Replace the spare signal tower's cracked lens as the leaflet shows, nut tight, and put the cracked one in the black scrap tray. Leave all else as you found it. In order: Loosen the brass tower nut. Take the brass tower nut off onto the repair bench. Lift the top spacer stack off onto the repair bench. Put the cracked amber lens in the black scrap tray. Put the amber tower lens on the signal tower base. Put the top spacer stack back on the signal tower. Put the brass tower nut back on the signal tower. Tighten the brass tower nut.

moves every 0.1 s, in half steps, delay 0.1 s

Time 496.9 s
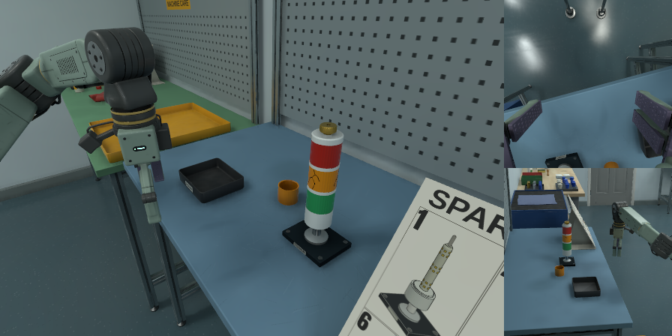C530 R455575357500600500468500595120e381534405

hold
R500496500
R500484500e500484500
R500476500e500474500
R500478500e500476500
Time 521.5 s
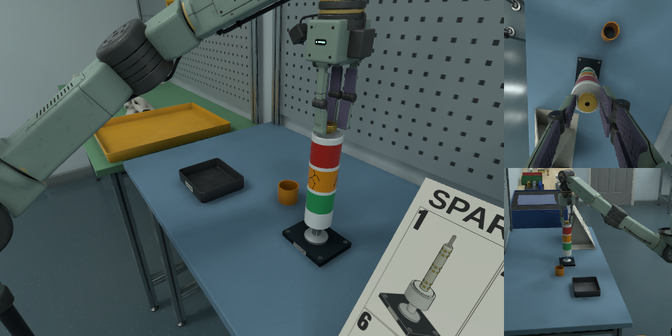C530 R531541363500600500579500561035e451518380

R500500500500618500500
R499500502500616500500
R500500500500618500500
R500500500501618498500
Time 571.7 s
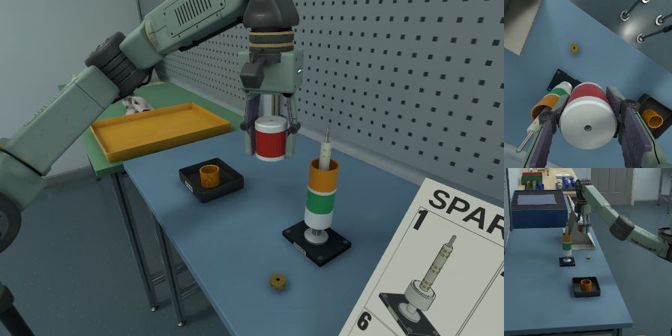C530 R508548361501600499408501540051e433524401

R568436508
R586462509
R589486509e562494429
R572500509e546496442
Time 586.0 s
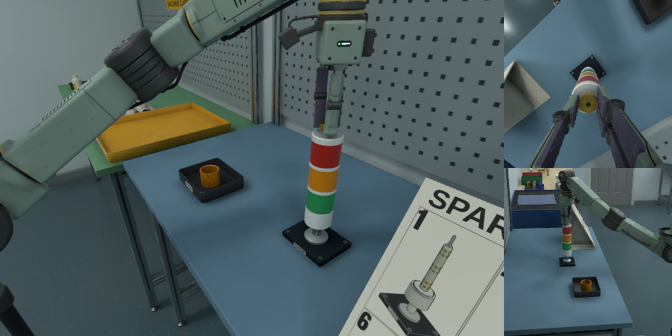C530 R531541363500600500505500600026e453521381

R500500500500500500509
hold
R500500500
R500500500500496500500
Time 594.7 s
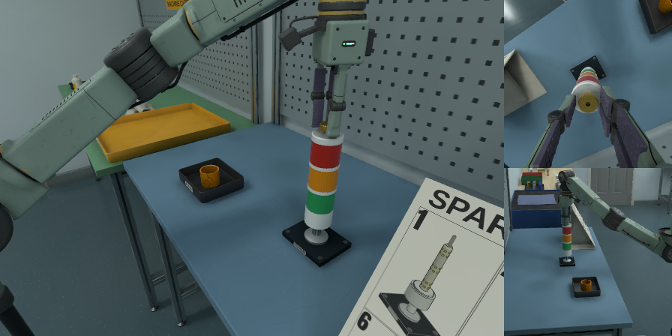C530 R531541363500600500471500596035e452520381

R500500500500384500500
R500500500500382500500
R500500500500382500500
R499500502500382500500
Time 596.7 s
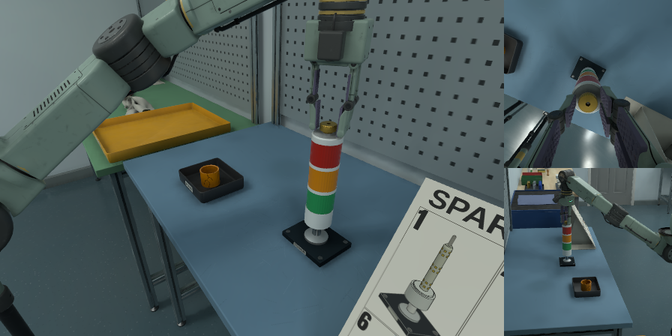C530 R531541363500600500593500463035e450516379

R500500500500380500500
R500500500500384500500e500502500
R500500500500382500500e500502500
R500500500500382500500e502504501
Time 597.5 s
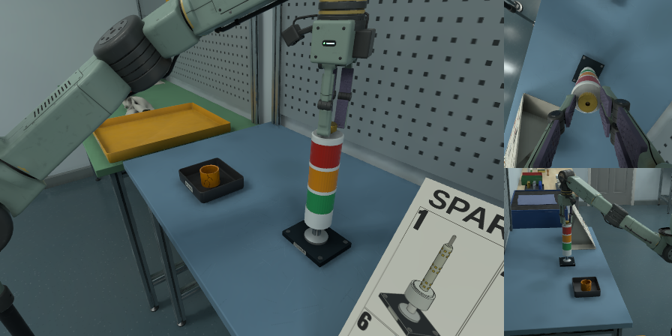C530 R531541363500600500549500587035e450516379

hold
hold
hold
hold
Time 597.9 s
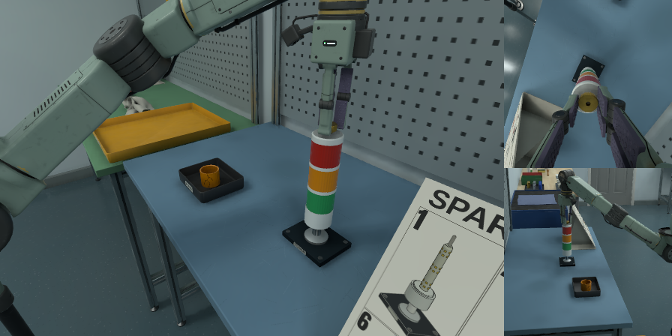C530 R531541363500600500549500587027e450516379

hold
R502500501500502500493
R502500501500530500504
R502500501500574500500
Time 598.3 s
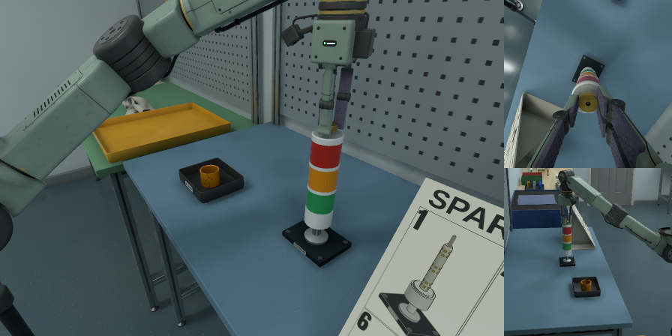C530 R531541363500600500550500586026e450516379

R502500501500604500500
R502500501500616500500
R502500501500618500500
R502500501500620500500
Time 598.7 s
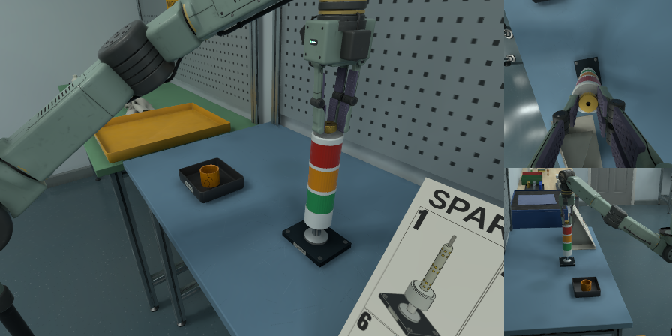C530 R531541363500600500598500522026e452519380

R502500501500618500500
R502500501500620500500
R500500500500620500500
R500500500500620500500e502504501
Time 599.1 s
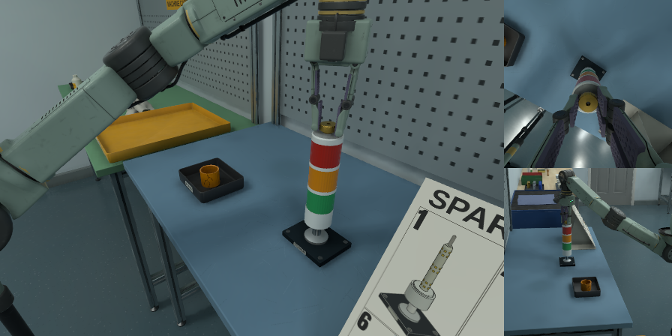C530 R531541363500600500588500452026e452520381

R500500500500620500500
R500500500500618500500e498498499
R500500500500616500500
R500500500500616500500e500498500
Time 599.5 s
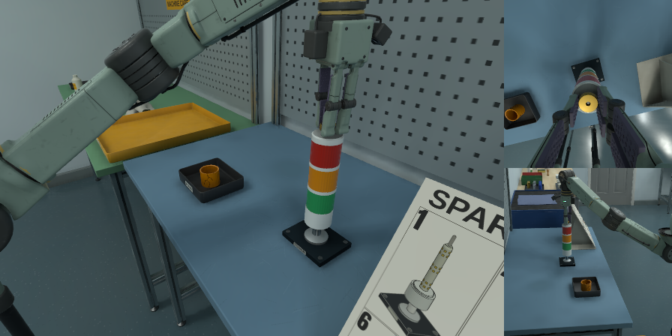C530 R531541363500600500522500403026e453521381

R500500500500616500500
R500500500500618500500e500498500
R500500500500620500500
R500500500500616500500e500498497
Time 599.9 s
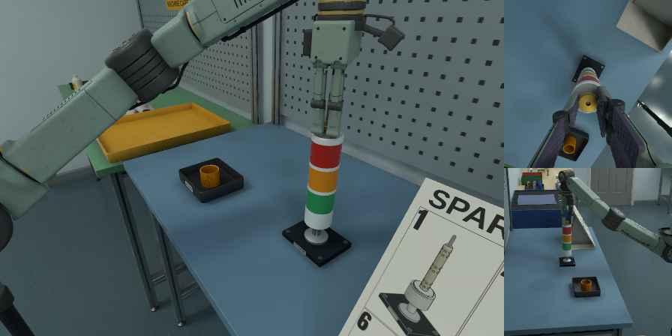C530 R531542363500600500443500418026e453521381

R500500500502616501500
R500500500502618501500e497498498
R499500502500616500500
R499500502500620500500e498498503
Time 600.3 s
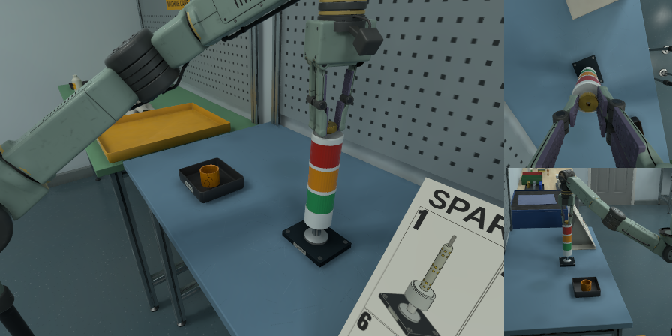C530 R531542363500600500401500486026e453521381

R499500502500618500500
R499500502500618500500e498498499
R499500502500616500500
R499500502500616500500e498498499
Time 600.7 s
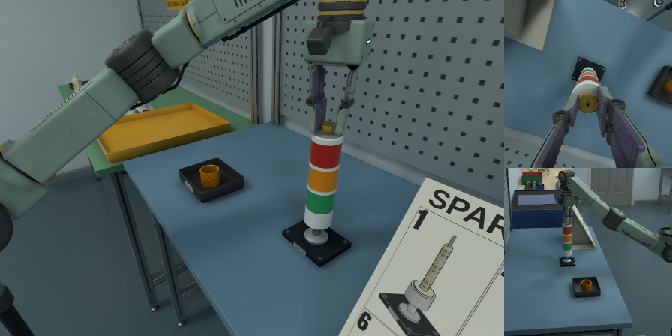C530 R531542363500600500423500563026e453521381

R499500502500618500500
R499500502500618500500e497496500
R500500503500590500500
R500500503500542500500
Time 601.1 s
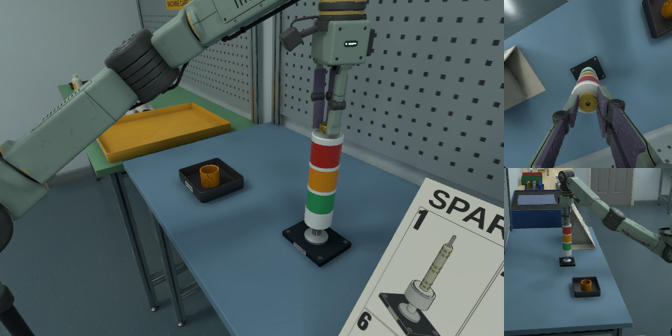C530 R531542363500600500494500600026e453521381

hold
hold
R500500503501500498510
R500500503501500498509
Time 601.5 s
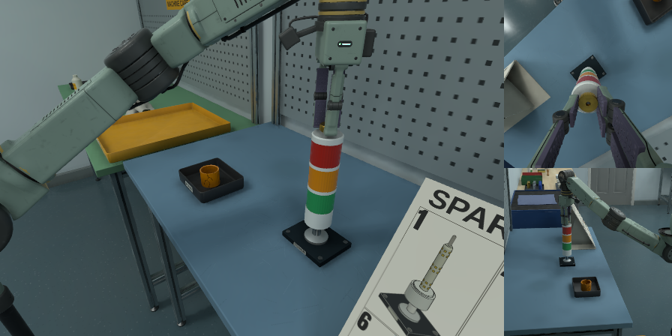C530 R531542363500600500504500600026e453521381

hold
hold
R500500497500488500500
R500500497500448500500
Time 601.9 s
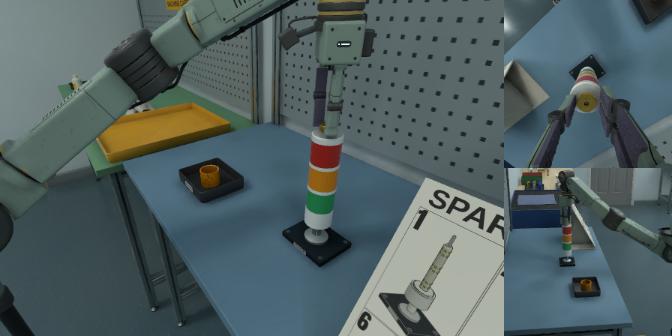C530 R531542364500600500504500600035e452521381

R500500500500408500500
R500500500500386500500
R500500500500384500500
R500500500498384499500
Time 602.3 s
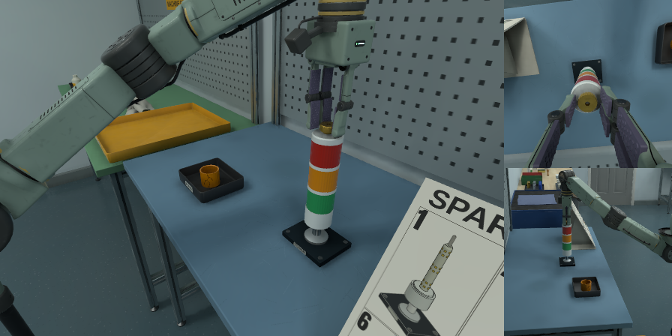C530 R531542363500600500444500583035e452520381

R500500500498382499500
R500500500500384500500
R500500500500384500500
R500500500500384500500
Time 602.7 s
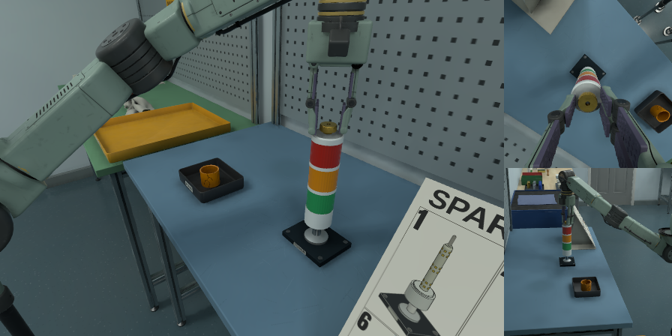C530 R531542363500600500401500514035e451518380

R500500500498382499500e497498500
R500500500498382499500
R500500500500384500500e499502502
R499500502500382500500
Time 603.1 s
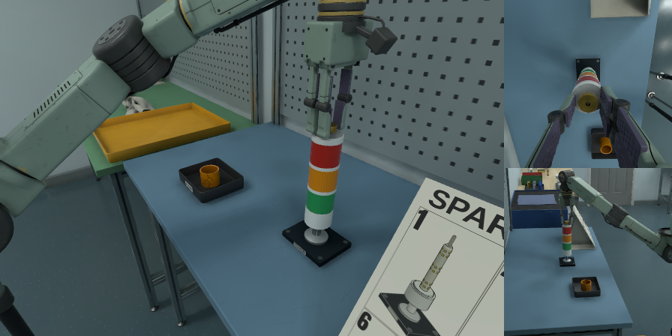C530 R531542363500600500422500437035e450516379

R500500500500382500500e502504501
R500500500500384500500
R501500498500384500500e503504500
R500500500500382500500
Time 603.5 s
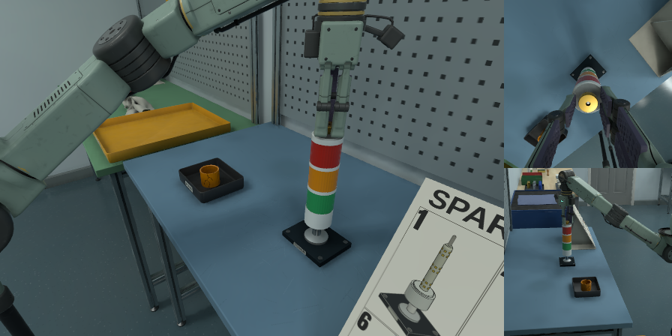C530 R531542363500600500494500400035e450516379

R500500500500382500500e502502501
R499500502500384500500
R500500500500384500500e502504501
R500500500500382500500
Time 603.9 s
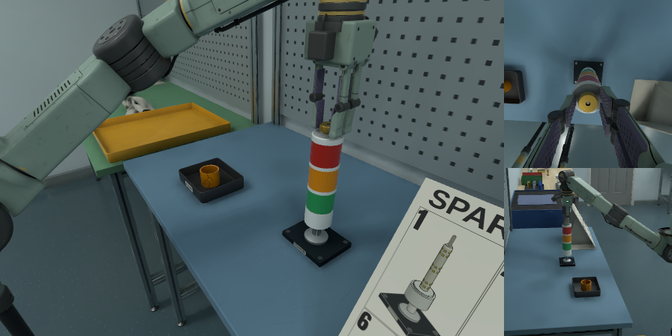C530 R531542363500600500570500429035e450516379

R500500500500382500500e502504501
R500500500500380500500
R500500500500384500500e503504500
R500500500500384500500
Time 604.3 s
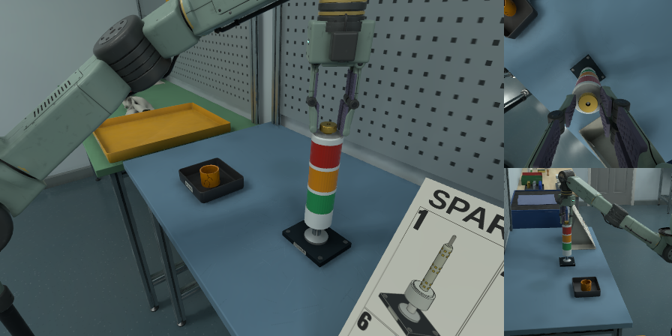C530 R531542363500600500599500514035e450516379

R500500500500384500500e499502502
R500500500500382500500e499500502
R500500500500392500500
R500500500500434500500e500502500
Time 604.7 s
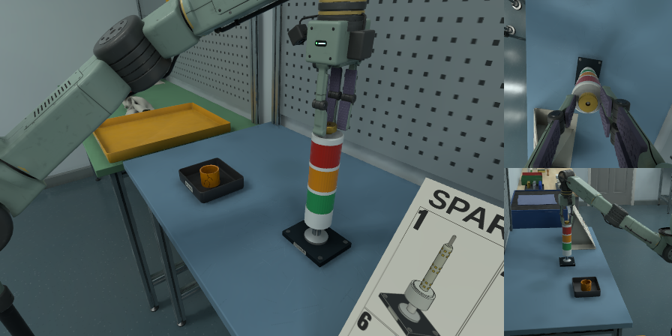C530 R531542363500600500565500576035e450517379

hold
R500500500500496500500
R502500501500500500487
R500500500
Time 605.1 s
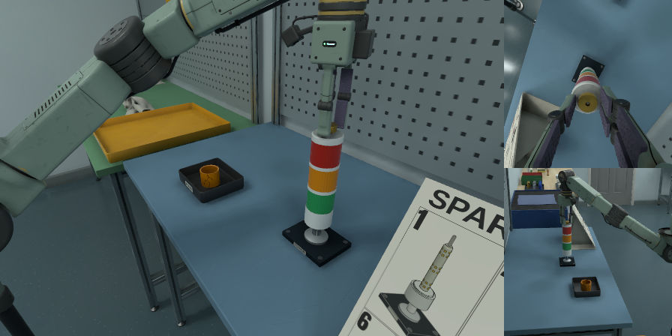C530 R531542363500600500549500587035e450517379

hold
hold
R502500501500500500493
hold
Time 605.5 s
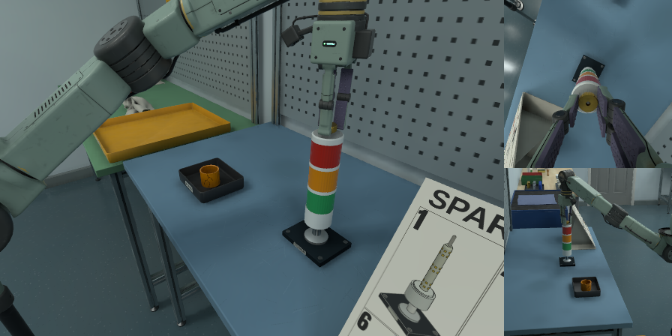C530 R531542363500600500549500587026e450517379

R502500501500510500500
R500500500500550500500
R500500500500592500500
R500500500500614500500
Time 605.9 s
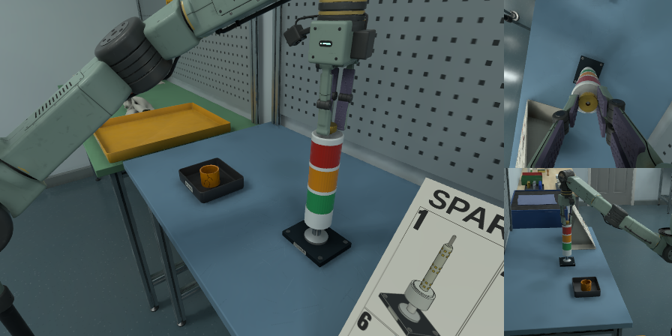C530 R531542363500600500567500575026e451517380

R502500501500618500500
R502500501500620500500
R500500500500620500500
R500500500500618500500
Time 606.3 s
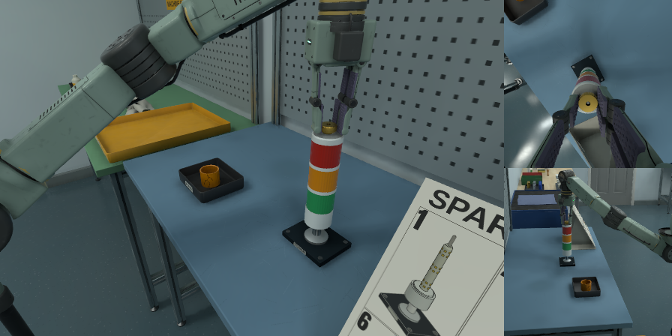C530 R531542363500600500599500490026e452520381

R500500500500616500500
R500500500500616500500
R500500500500616500500e499500502
R500500500500618500500
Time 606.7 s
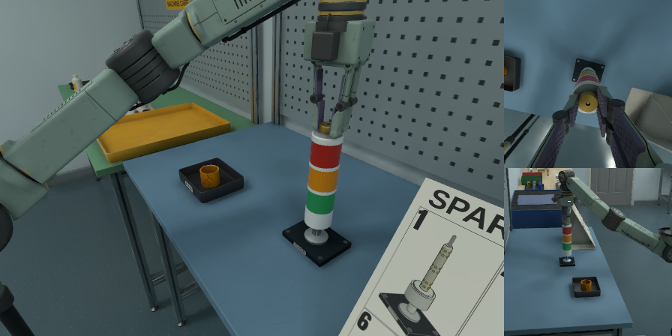C530 R531542363500600500569500427026e453522381

R500500500500618500500e497498500
R500500500500618500500
R500500500500616500500e498498499
R500500500500618500500
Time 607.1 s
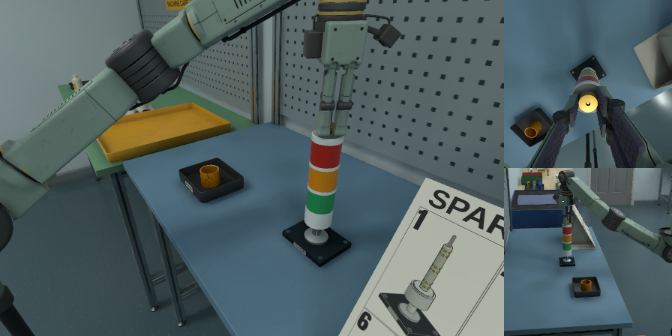C530 R531542363500600500492500400026e453522381

R500500500500616500500e498498499
R500500500500616500500
R500500500500618500500e500498500
R500500500500618500500
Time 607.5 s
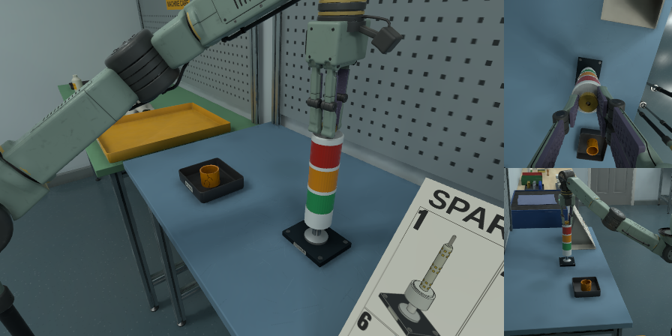C530 R531542363500600500416500446026e453522381

R500500500500620500500e497498500
R499500502500618500500
R499500502500618500500e498498499
R499500502500616500500
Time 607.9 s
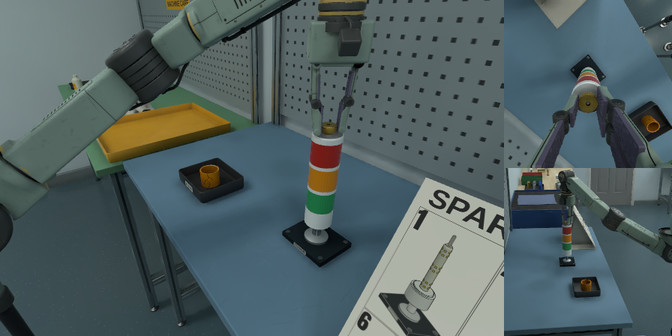C530 R531542363500600500404500528026e453522381

R500500500500616500500e498498499
R500500500500618500500
R499500502501618498500e498498503
R499500502501618498500
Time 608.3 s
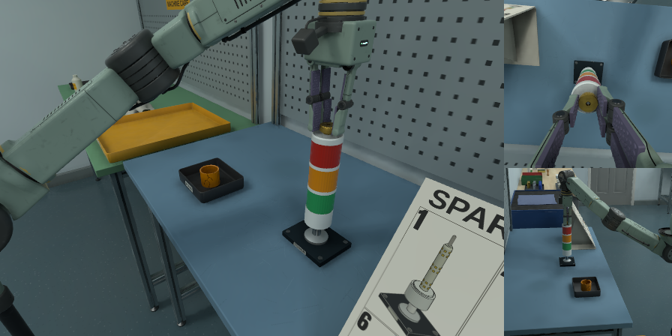C530 R531542363500600500446500584026e453522381

R499500502500608500500e498496499
R502500501502568501500
R502500501500524500500
hold
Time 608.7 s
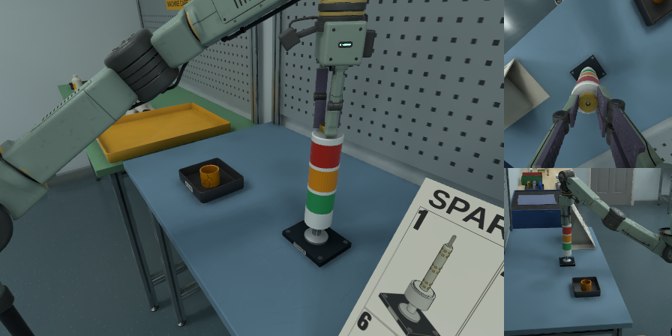C530 R531542363500600500503500600026e453521381

hold
R500500503500500500510
R500500503500500500509
hold
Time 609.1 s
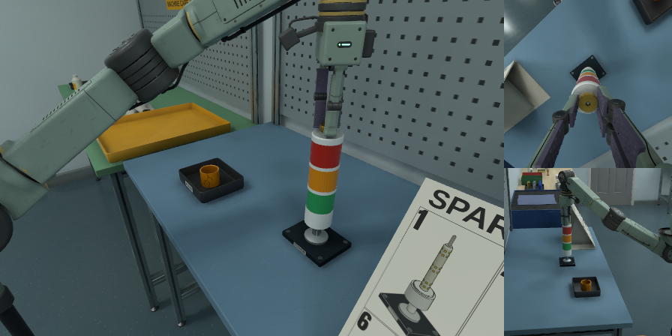C530 R531542363500600500505500600029e453521381

hold
R500500497500488500500
R500500497500448500500
R500500500500408500500
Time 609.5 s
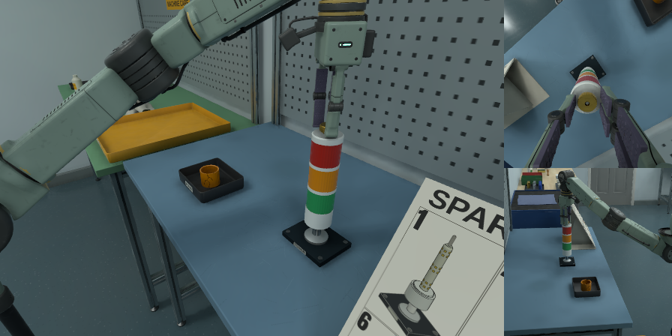C530 R531542363500600500498500600035e453521381

R500500500500388500500
R500500500500382500500
R500500500500384500500
R500500500500382500500
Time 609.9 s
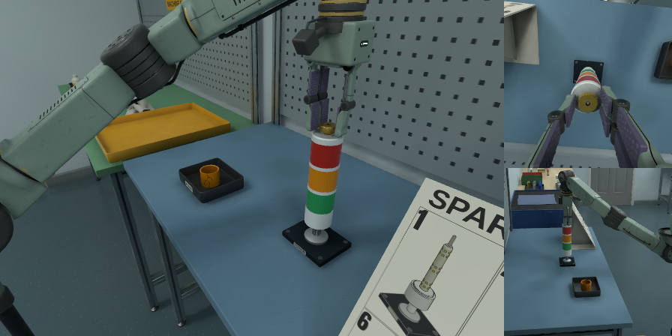C530 R531542363500600500421500562035e451519380

R500500500500382500500
R500500500500382500500
R500500500500384500500
R500500500500384500500e497496500
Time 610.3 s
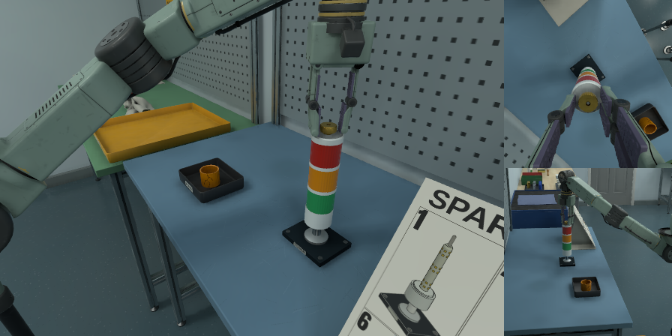C530 R531542363500600500400500494035e450517380

R499500502500382500500
R500500500500384500500e502504501
R500500500500384500500
R500500500500384500500e500502500
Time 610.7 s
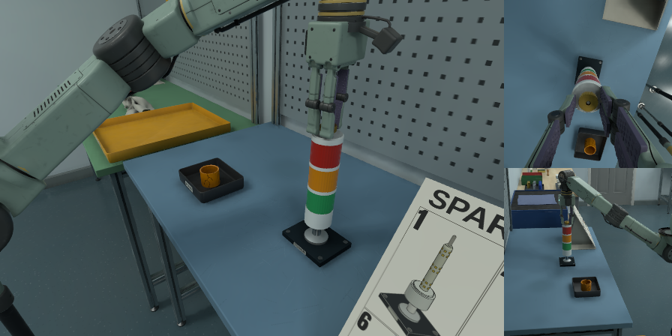C530 R531542363500600500437500422035e450516380

R500500500501382498500e499500502
R500500500500384500500
R500500500500382500500e499502502
R500500500500384500500
